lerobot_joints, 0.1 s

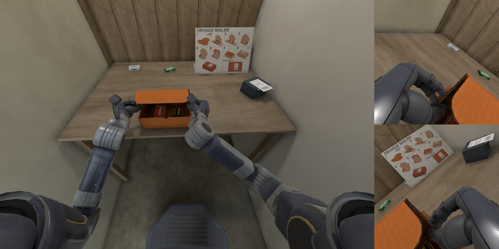R joints 14 37 -63 110 -25 -86 129, 553 -15 117, 74 53 -41, 58 -81 1, 3, tips 14 37 124, 21 55 126, 7 54 125, -10 43 56, -22 41 51. L joints 64 28 -71 124 -2 -67 103, 543 221 117, 77 -48 -42, -53 -85 0, 8, tips 15 -34 124, 26 -59 126, 5 -55 126, -10 -43 55, -22 -42 51. Torso joints 420. Base. Head 0 50. Camera 109 1 497, 64 0 -76, 0 -100 0
{"right_j1.pos": 13.6, "right_j2.pos": 37.5, "right_j3.pos": -63.2, "right_j4.pos": 110.1, "right_j5.pos": -24.6, "right_j6.pos": -85.5, "right_j7.pos": 128.5, "right_grip.pos": 3, "right_thumb_x.pos": 14.2, "right_thumb_y.pos": 36.5, "right_thumb_z.pos": 123.7, "right_index_x.pos": 20.9, "right_index_y.pos": 55.1, "right_index_z.pos": 126.5, "right_middle_x.pos": 6.7, "right_middle_y.pos": 54.0, "right_middle_z.pos": 124.9, "right_ring_x.pos": -9.7, "right_ring_y.pos": 43.1, "right_ring_z.pos": 55.7, "right_little_x.pos": -21.9, "right_little_y.pos": 41.5, "right_little_z.pos": 51.0, "left_j1.pos": 64.0, "left_j2.pos": 28.0, "left_j3.pos": -70.6, "left_j4.pos": 123.8, "left_j5.pos": -1.7, "left_j6.pos": -66.6, "left_j7.pos": 103.5, "left_grip.pos": 8, "left_thumb_x.pos": 15.0, "left_thumb_y.pos": -33.7, "left_thumb_z.pos": 124.2, "left_index_x.pos": 25.9, "left_index_y.pos": -58.5, "left_index_z.pos": 126.4, "left_middle_x.pos": 5.4, "left_middle_y.pos": -54.9, "left_middle_z.pos": 125.7, "left_ring_x.pos": -10.0, "left_ring_y.pos": -42.9, "left_ring_z.pos": 55.5, "left_little_x.pos": -22.0, "left_little_y.pos": -42.3, "left_little_z.pos": 50.7, "t1.pos": 419.7, "forward.pos": 0.0, "left.pos": 0.0, "turn_left.pos": 0.0, "pan.pos": 0.1, "tilt.pos": 49.8}

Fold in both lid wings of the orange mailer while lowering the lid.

{"right_j1.pos": 13.9, "right_j2.pos": 37.4, "right_j3.pos": -63.2, "right_j4.pos": 110.0, "right_j5.pos": -23.3, "right_j6.pos": -84.7, "right_j7.pos": 127.9, "right_grip.pos": 0, "right_thumb_x.pos": 15.9, "right_thumb_y.pos": 54.4, "right_thumb_z.pos": 117.4, "right_index_x.pos": 19.6, "right_index_y.pos": 37.5, "right_index_z.pos": 119.2, "right_middle_x.pos": 5.8, "right_middle_y.pos": 45.7, "right_middle_z.pos": 120.9, "right_ring_x.pos": -9.9, "right_ring_y.pos": 42.5, "right_ring_z.pos": 55.9, "right_little_x.pos": -21.2, "right_little_y.pos": 40.7, "right_little_z.pos": 51.7, "left_j1.pos": 66.2, "left_j2.pos": 26.8, "left_j3.pos": -71.4, "left_j4.pos": 125.7, "left_j5.pos": -0.8, "left_j6.pos": -67.0, "left_j7.pos": 101.7, "left_grip.pos": 18, "left_thumb_x.pos": 15.0, "left_thumb_y.pos": -27.1, "left_thumb_z.pos": 124.2, "left_index_x.pos": 26.3, "left_index_y.pos": -66.1, "left_index_z.pos": 126.5, "left_middle_x.pos": 5.4, "left_middle_y.pos": -63.0, "left_middle_z.pos": 125.8, "left_ring_x.pos": -10.1, "left_ring_y.pos": -42.8, "left_ring_z.pos": 55.6, "left_little_x.pos": -21.5, "left_little_y.pos": -41.9, "left_little_z.pos": 51.1, "t1.pos": 419.6, "forward.pos": 0.0, "left.pos": 0.0, "turn_left.pos": 0.0, "pan.pos": 0.1, "tilt.pos": 49.8}
